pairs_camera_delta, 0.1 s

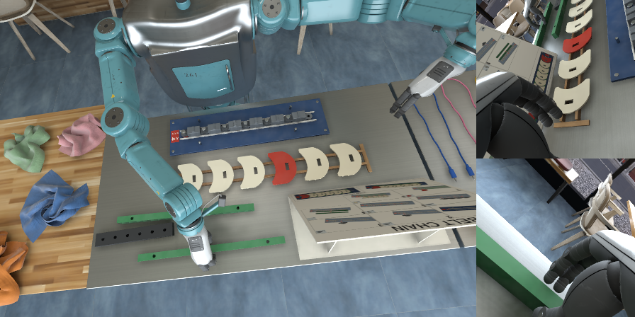R -82 264 664, 9 37 93, 11 92 -38, 29, tips 15 25 124, 24 69 125, 6 69 125. L 467 -156 642, 10 37 93, 74 -65 18, 56, tips 15 -11 124, 21 -82 126, 4 -83 125. Base. Camera 736, -10 -37 -93

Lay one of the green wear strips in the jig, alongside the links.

R: position x=+0 y=+2 z=+5 grip=-1 thumb thumb_x=+0 thumb_y=+0 thumb_z=+0 index index_x=+0 index_y=-1 index_z=+0 middle middle_x=+0 middle_y=+0 middle_z=+0 | L: position x=+0 y=+0 z=+0 grip=+1 thumb thumb_x=+0 thumb_y=+0 thumb_z=+0 index index_x=+0 index_y=+0 index_z=+0 middle middle_x=+0 middle_y=+0 middle_z=+0 | base forward=+0 left=+0 turn_left=+0.0
